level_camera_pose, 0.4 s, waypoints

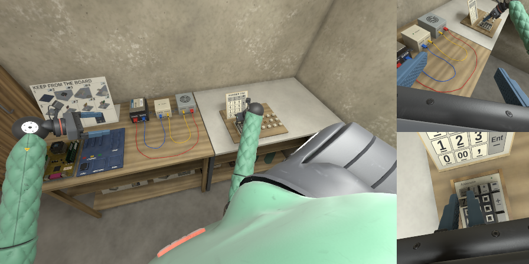R 267 757 728, -12 85 51, 97 0 24, 14. L -397 503 462, 74 42 53, 58 1 -82, 110. Base. Camera 840, 0 77 64, 100 0 0
R567689432488585551597500524014 L401626366574542553558501418110 B500500500

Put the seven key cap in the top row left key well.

R567689432487584552597500524010 B500501500
